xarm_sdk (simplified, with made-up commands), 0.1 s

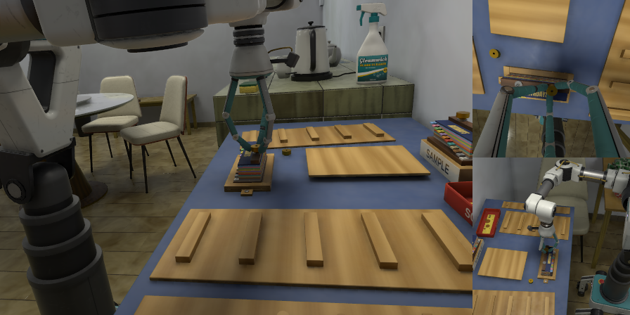R 455 120 876, 0 0 -100, -29 -96 0, 17, tips 0 -14 198, 15 6 199, -14 4 198. Camera 606 -539 1084, -27 91 -32, 96 26 -8
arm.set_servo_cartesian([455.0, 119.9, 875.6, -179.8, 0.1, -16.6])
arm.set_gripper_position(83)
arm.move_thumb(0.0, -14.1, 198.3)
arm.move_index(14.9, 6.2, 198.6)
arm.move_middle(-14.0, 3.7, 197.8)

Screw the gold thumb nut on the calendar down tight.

arm.set_servo_cartesian([455.5, 119.8, 874.7, -180.0, -0.2, -25.6])
arm.set_gripper_position(12)
arm.move_thumb(0.0, -2.2, 194.5)
arm.move_index(-6.1, 2.2, 191.6)
arm.move_middle(-1.0, -4.3, 192.8)
